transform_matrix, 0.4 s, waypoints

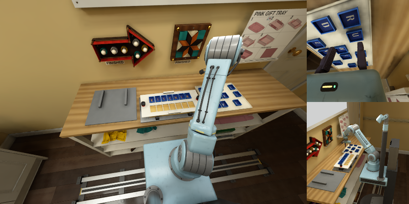R 532 -324 85, 0 0 -100, 100 -1 0, 57. Base. Camera 13 174 614, 59 -8 -80, -13 -99 0
matrix: 0.010 1.000 0.000 0.532 1.000 -0.010 0.003 -0.324 0.003 0.000 -1.000 0.085; gripper: 0.057
base: 0.000 0.000 0.000

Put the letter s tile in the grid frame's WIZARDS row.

matrix: 0.008 1.000 0.001 0.547 1.000 -0.008 0.001 -0.426 0.001 0.001 -1.000 0.059
